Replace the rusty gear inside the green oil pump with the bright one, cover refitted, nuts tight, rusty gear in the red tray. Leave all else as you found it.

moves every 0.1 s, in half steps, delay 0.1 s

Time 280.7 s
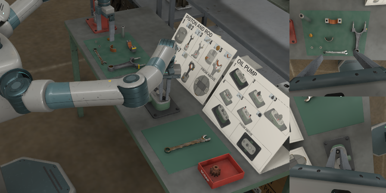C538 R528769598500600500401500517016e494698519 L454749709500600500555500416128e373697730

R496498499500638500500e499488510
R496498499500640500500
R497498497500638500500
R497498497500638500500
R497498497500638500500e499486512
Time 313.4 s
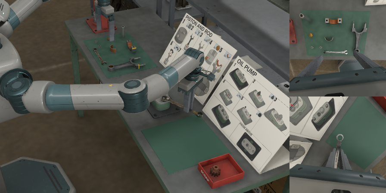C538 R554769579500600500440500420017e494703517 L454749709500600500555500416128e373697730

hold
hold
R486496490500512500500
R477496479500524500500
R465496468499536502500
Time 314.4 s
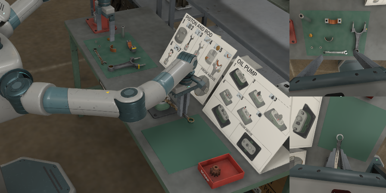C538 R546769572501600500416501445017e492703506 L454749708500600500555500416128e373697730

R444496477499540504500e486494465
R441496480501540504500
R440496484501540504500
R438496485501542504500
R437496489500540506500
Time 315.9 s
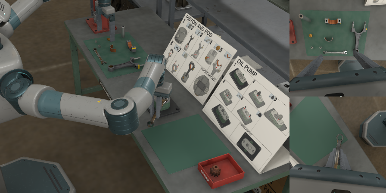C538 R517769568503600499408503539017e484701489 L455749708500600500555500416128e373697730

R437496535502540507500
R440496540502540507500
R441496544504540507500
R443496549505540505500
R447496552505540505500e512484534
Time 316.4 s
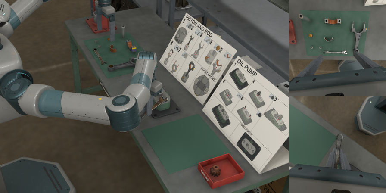C538 R507769574503600498427503569017e486699493 L455749708500600500555500416128e373697730

R450496557505540505500e513486537
R453496560507540506500e514488541
R456496563507540506500e515494543
R462496566507540506500e515492545
R465496569509540505500e514492549
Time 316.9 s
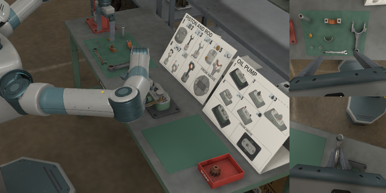C538 R501769581502600497450504587017e488696499 L455749708500600500555500416128e373697730

R468496572509540505500
R475496570510536503500
R481496565510530503500
R485496558510522503500
R488496553512516503500
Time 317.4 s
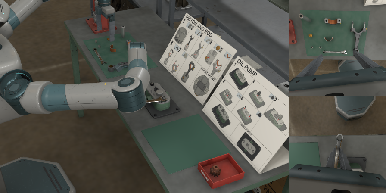C538 R497769589501600495477505597017e490693509 L454749708500600500555500416128e373697730

R490496545512510501500
hold
hold
hold
R492494531514498502500
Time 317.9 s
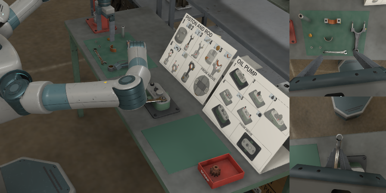C538 R497770591501600494482506598017e491693511 L455749707500600500555500416128e373697730

R494494523514496502500
R496494514514492502500
R497494503512490501500
R499494496510488501500
R498496491508488502500
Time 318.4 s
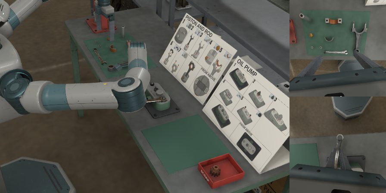C538 R497769590500600498478502598017e490694507 L454749709500600500555500416128e373697730

R491496487
R481496485
R472496482
R471492484
R478486488
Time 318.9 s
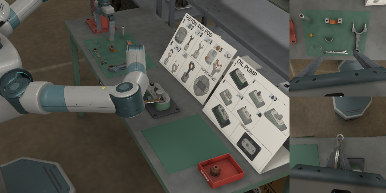C538 R494769587499600500474500597017e489696503 L454749709500600500555500416128e373697730

R487478493
R494468498e496480501
R498462501501498498500
R497466512499486498500
R496478522499470498500
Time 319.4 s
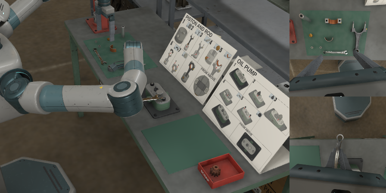C538 R493764586500600501473499596017e488693501 L454749708500600500555500416128e373697730

R494490544498444499500
R495496559500424500500
R493500558500426500500
R494502544502444499500
R495500526502468499500
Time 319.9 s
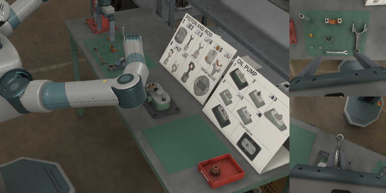C538 R492763596500600499435500576017e490692510 L454749709500600500555500416128e373697730

hold
hold
hold
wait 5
R499498498
hold
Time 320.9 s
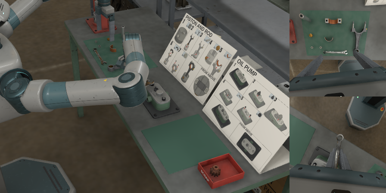C538 R492763598500600500428500569017e491692513 L454749708500600500555500416128e373697730

hold
hold
R498518499e502504507
R498534501500498500500
R498538501
R498528501
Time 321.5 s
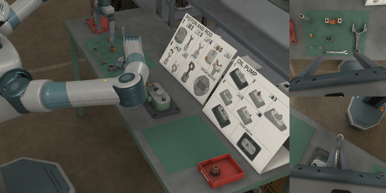C538 R492766598500600500428500569017e491693513 L454749708500600500555500416128e373697730

R499514502
R501504504
R504498509
R506496516
R507496519
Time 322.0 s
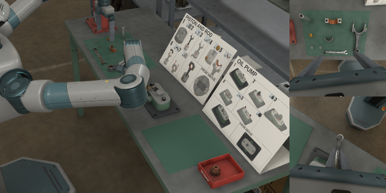C538 R492770599500600500427500569017e492695515 L454749708500600500555500416128e373697730

R507496519
R506498516
R503498511
hold
hold
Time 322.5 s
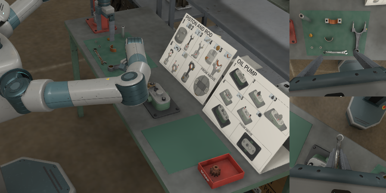C538 R494770602500600500427500569017e493695518 L454749708500600500555500416128e373697730

hold
R489496511502512499500
R478496521501524498500
R470496534501534498500
R466496541502540501500
R467496547502542501500e502484548
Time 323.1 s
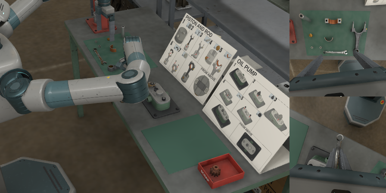C538 R492770605501600499436501576017e493694521 L454749708500600500555500416128e373697730

R468496549502542501500
R472496551504542501500
R476496552504540501500
R479496555504540501500
R483496557504542499500
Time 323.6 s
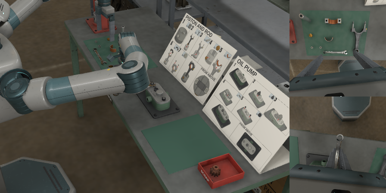C538 R486770614500600499466501594017e493690533 L454749708500600500555500416128e373697730

R487496558504542499500
R490496560504542499500
R494496561504540499500
R498496562504540499500
R502496563504540499500
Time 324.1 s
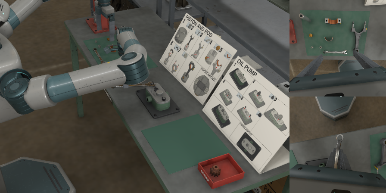C538 R484770625500600498498502600017e493689544 L454749708500600500555500416128e373697730

R508496564507542498500
R512496563507542498500e491492549
R517496562507540498500
R521496561505540495500
R525494561505540495500
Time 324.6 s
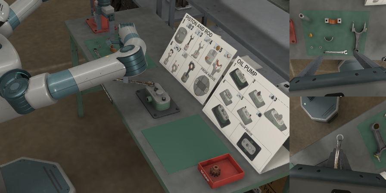C538 R485770635498600497530503595017e491687554 L454749708500600500555500416128e373697730

R530494560507540496500
R534494559507540496500
R537494555508540494500
R541494554506540493500
R546494552506540493500
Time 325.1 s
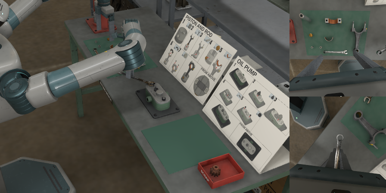C538 R489770644497600497558504581017e489688563 L454749708500600500555500416128e373697730

R551494549506540491500
R554494545506540491500
R557494542506540491500
R562494539506542491500
R565494536506542491500
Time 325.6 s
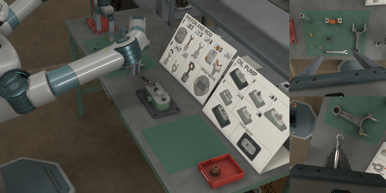C538 R496770652496600498581505559017e487690571 L454749708500600500555500416128e373697730

R568494531505542491500
R569494527505540489500
R573494521505540489500
R574494518505540489500
R573494513505538489500
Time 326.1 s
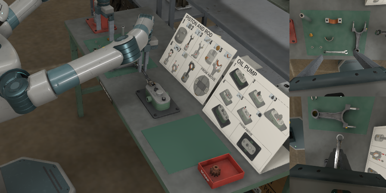C538 R504770656495600498594505534017e486692576 L454749709500600500555500416128e373697730

R568494508505532489500
R561494504503526488500
R555494502503518488500
R548494500503512488500
hold
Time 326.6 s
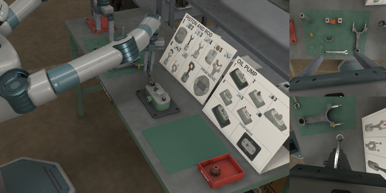C538 R511770658494600499599506511017e485694579 L453749709500600500555500416128e374697730

R541494501504504486500
hold
hold
R533496499504500486500
R523496498504498486500
R513496497504494486500
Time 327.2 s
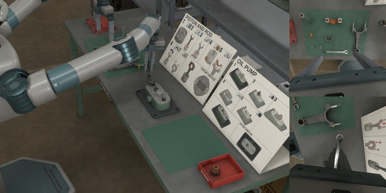C538 R511770658495600499599505511017e485694579 L454749709500600500555500416128e374697730

R501496496503490488500
R493496494504488493500
R486496496503488495500
R482494504
R482494514501494498500
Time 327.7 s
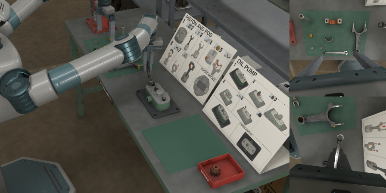C538 R510770658500600500599500516017e486691576 L455749709500600500555500416128e374697730

R483494524
R483496526
R489488518
R494476507
R498460499
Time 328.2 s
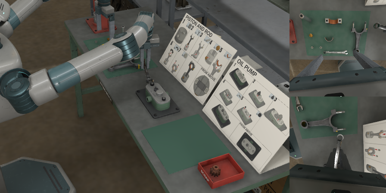C538 R507769662500600500598500518017e484691580 L454749709500600500555500416128e373697730

R500452494
R503462482500494500500
R508478463500486500500
R519492428500472500500
R529496398500460500500
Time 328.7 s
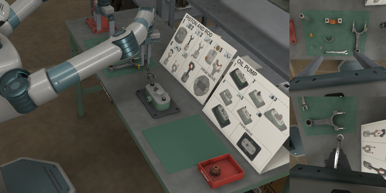C538 R508762657500600501597500525017e485687574 L454749709500600500555500416128e373697730

R536496373498450501500
R538496363498446501500e531502382
R539498359498444501500e524500378
R539498359500444500500e520506377
R538498359498444501500
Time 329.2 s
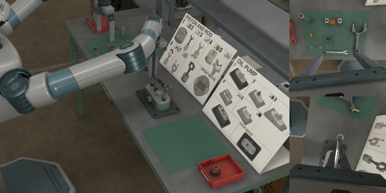C538 R516762632500600500582500557017e491686553 L454749708500600500555500416128e373697730

R537498361498444499500
R539496361498444499500
R539498361500444500500
R539498361499444502500
R537498361498444499500
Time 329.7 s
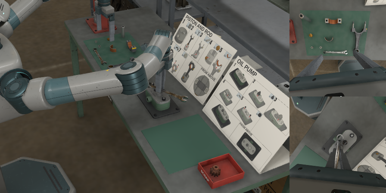C538 R525762599500600501547499588017e492691519 L454749708500600500555500416128e373697730

R539498361498444499500e483520400
R537496363498444499500
R539498361498444499500
R539500361498444499500
R538508365500444500500
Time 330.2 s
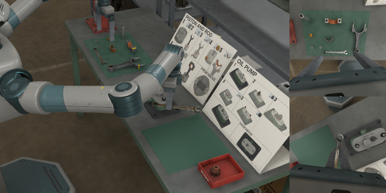C538 R533762572500600500510500599017e488694501 L454749708500600500555500416128e373697730

R535518367500444500500
R534534371500446500500e471532430
R533546376499450498500
R527560399499458498500
R520568425499468498500
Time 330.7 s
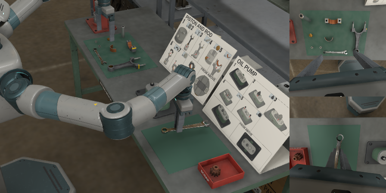C538 R541769543499600501471499596017e482702484 L454749708500600500555500416128e373697730

R512570456498482499500
R505562481
R499544496
R498526501501498498500
hold
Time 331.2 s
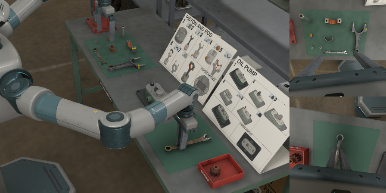C538 R544783536499600499460500592017e480708479 L454749708500600500555500416128e373697730

hold
hold
hold
R498498499500500500527
hold
hold
